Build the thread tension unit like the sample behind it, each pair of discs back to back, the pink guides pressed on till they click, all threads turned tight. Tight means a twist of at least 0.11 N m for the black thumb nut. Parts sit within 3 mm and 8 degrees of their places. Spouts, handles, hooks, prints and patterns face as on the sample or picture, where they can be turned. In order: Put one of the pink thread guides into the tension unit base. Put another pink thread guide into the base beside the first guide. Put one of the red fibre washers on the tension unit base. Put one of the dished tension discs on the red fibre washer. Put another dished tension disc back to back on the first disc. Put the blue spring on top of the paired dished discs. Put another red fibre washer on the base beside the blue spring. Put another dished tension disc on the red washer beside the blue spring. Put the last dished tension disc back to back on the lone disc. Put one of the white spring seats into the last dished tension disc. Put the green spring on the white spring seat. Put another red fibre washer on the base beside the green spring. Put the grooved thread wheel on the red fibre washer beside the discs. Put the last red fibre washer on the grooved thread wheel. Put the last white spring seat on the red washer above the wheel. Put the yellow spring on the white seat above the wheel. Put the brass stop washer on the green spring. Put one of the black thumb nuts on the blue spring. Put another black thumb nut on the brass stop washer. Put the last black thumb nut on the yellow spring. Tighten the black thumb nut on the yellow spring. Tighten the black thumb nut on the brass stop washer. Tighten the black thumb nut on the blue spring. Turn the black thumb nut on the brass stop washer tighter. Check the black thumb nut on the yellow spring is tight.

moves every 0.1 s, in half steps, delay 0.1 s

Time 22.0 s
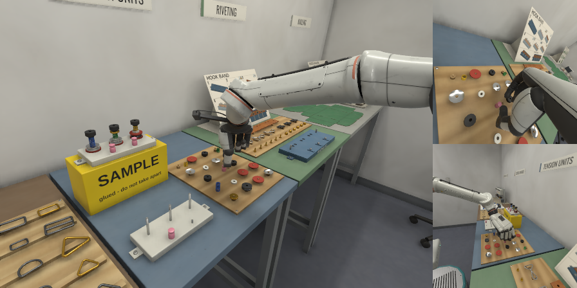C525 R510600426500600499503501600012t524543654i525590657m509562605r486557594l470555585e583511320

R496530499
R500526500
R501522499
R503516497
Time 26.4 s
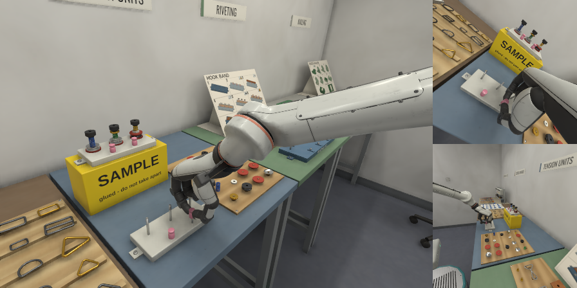C525 R488601359501600500425501566000t524551653i526580656m509564589r485561580l469560573e603504297

hold
hold
hold
R501500501
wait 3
R501504499506500503500
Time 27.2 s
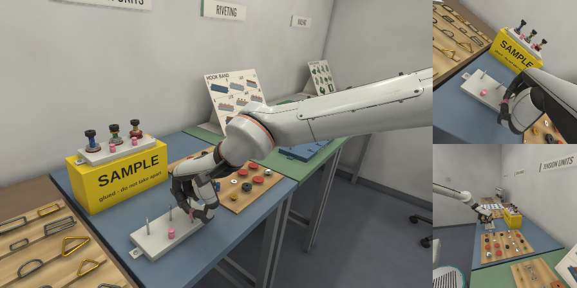C525 R488601360501600499425501566000t524551653i526580656m509564589r485561580l469560573e603504297

R501508499510500504500t505517492i503485493
R501508496509500502500
R501508499
R500508500
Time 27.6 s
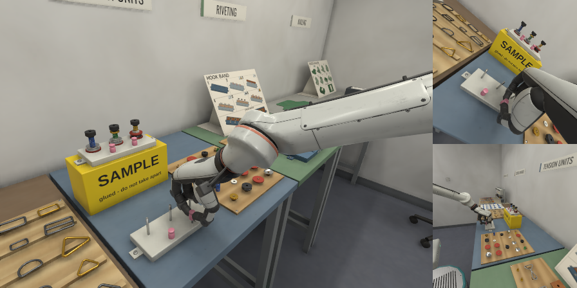C525 R488603359499600505425496566000t525551654i527580656m509564589r485561580l469560573e604504296

R501510501
R503510500
R503514500
R501514499
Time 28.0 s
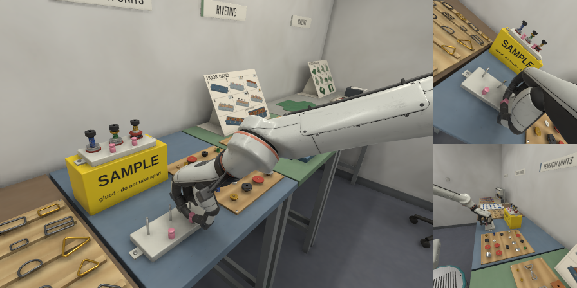C525 R488605360499600505425496566000t525551654i527580656m509564589r485561580l469560573e603504297

R501514499
R504520498
R504526498
R504528498t502516493i502484491
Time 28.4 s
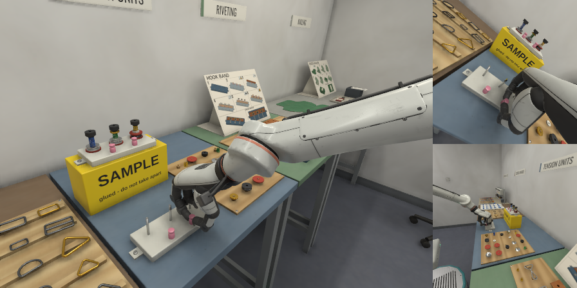C525 R488606360498600505425495566000t525551652i527581656m509564589r485561580l469560573e603504297

R505532497
R505532497
hold
R504520498
